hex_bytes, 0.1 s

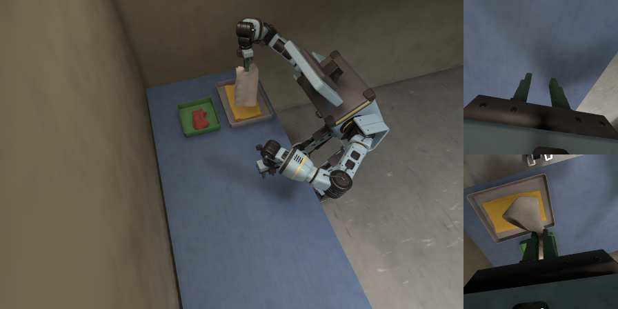R 39 1033 1235, 3 99 -14, 25 -15 -96, 10. L 131 1245 708, 1 100 0, 95 -1 32, 36. Base. Camera 2179, -3 83 55, 100 4 0

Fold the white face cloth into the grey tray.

800800800800800800F58800800800800800800AB7800800800
